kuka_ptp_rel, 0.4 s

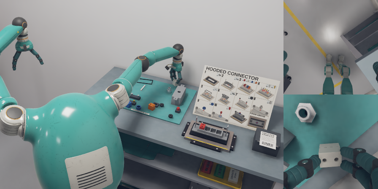R joints 99 66 112 39 86 87 99, 356 -790 68, 5 -8 -100, 100 -3 5, 28, tips 0 -23 145, 12 22 146, -12 22 147. L joints 129 45 -74 64 -72 108 -39, 552 98 274, 0 0 -100, 0 -100 0, 126, tips 0 75 145, 12 -74 147, -12 -74 147. Torso joints 434. Base. Camera -999 208 1031, 73 -40 -55, -46 -89 4

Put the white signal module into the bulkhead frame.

R: PTP_REL {A1 1.20, A2 0.58, A3 -1.13, A4 -0.70, A5 -0.43, A6 0.90, A7 0.38}
R: GRIP(13.1)
